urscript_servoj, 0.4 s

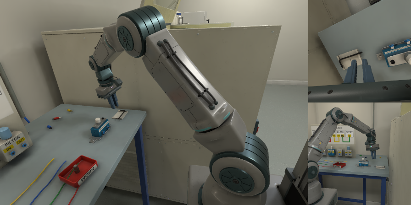R joints 19 37 -21 81 4 61 -17, 536 -348 95, -6 -16 -99, 35 92 -17, 12. Torso joints 501. Base. Camera 184 312 453, 20 -87 -44, -98 -20 -5
servoj([0.3295, 0.6472, -0.3733, 1.4161, 0.0639, 1.0699, -0.2919])
rq_move(228)
set_torso([0.501])
set_base([0.000, 0.000, 0.0000])

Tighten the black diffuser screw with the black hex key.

servoj([0.5110, 0.5568, -0.1559, 1.5672, -0.0362, 0.8199, -1.0689])
set_base([0.000, 0.000, 0.0001])
